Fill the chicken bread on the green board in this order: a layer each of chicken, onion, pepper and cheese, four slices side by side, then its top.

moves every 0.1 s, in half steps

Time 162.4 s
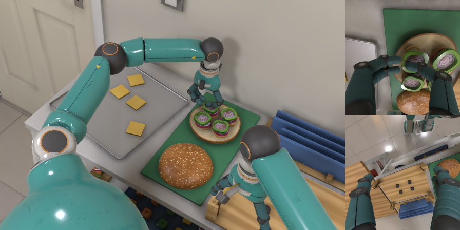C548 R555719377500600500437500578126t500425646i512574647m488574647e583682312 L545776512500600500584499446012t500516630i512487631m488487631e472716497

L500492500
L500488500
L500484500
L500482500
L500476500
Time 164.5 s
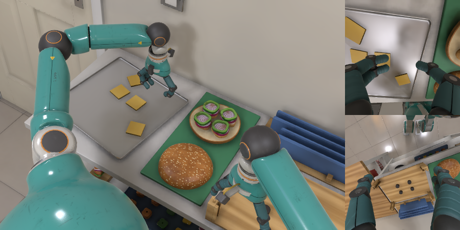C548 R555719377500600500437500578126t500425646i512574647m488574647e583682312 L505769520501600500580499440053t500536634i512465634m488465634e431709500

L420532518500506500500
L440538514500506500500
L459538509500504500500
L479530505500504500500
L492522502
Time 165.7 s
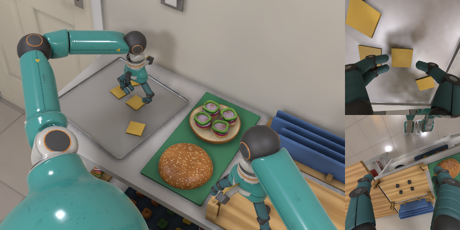C548 R555719377500600500437500578126t500425646i512574647m488574647e583682312 L487781523501600500577499436053t500536633i512465634m488465634e419711497

L493530497
L494532499
L498526498
L500518498
L500510500
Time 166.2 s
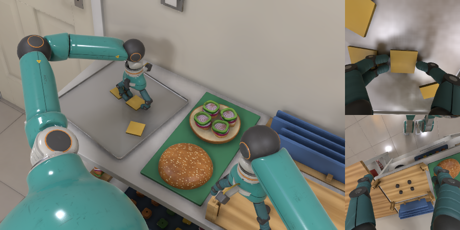C548 R555719377500600500437500578126t500425646i512574647m488574647e583682312 L486788523501600500577499436053t500536633i512465634m488465634e419712497

hold
hold
L500512500t500497497i500504496m500504496
L500518500t500489496i500511496m500511496
L500520500t500496499i500503500m500503500
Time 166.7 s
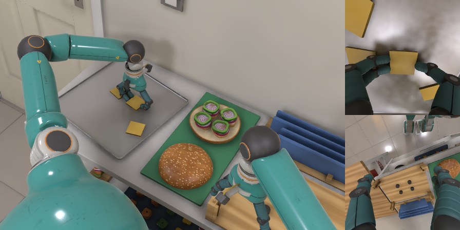C548 R555719377500600500437500578126t500425646i512574647m488574647e583682312 L486789523501600500577499436044t500531630i512470631m488470630e419712497

L498518500t500494498i500504499m500505499
Lt500492496i500506497m500506497
Lm500506498
Lt500489497i500508498m500508498
Lm500507500
Li500507500m500507500
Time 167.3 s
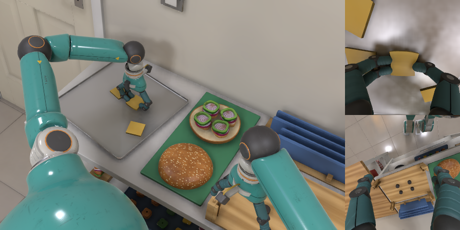C548 R555719377500600500437500578126t500425646i512574647m488574647e583682312 L486790523501600500577500436037t500527627i512473628m488473628e419712497

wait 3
Lm500507499
hold
Li500507499
L500508500t500492498
L500504498
L500500498
L500498500m500507499
L500498500i500507499
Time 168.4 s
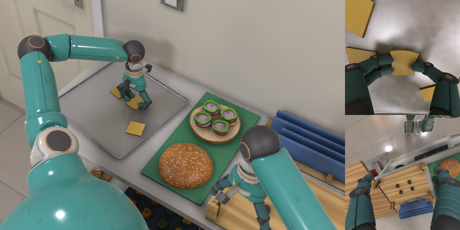C548 R555719377500600500437500578126t500425646i512574647m488574647e583682312 L486789523501600500577500436033t500525628i512475629m488475629e419712497

hold
L500500500t500493498
L500500500
L500500500t500494498m500505499
L500500500i500505499
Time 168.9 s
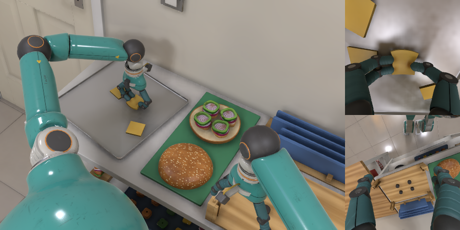C548 R555719377500600500437500578126t500425646i512574647m488574647e583682312 L486788523501600500577499436031t500524628i512476630m488476630e419712497

L500500500t500495499i500504499m500504499
L500500500t500496499
L500500500i500503499
L500500498t500497499m500503499
L500498498m500503500
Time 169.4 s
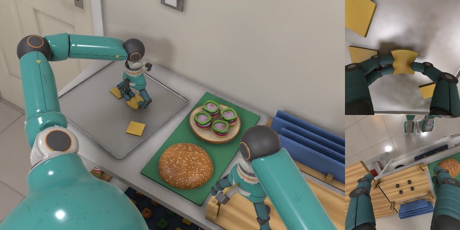C548 R555719377500600500437500578126t500425646i512574647m488574647e583682312 L486788523501600500577499436031t500524629i512476630m488476630e419712497

L500494500
L500492500i500502500m500502500
L500490500t500498500
L500486500
L500480500
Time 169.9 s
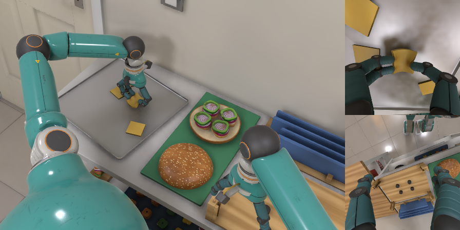C548 R555719377500600500437500578126t500425646i512574647m488574647e583682312 L486785523501600500577499436031t500524629i512476630m488476630e418711497

L500478500
L500480500t500499500i500501500m500501500
hold
L500496500
hold
L500500500
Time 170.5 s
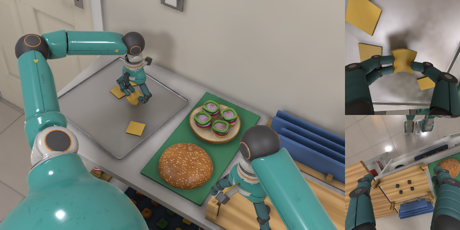C548 R555719377500600500437500578126t500425646i512574647m488574647e583682312 L486781523501600500577499436032t500525630i512476631m488476631e418711496

Li500501500m500501500
hold
Lt500499500
hold
hold
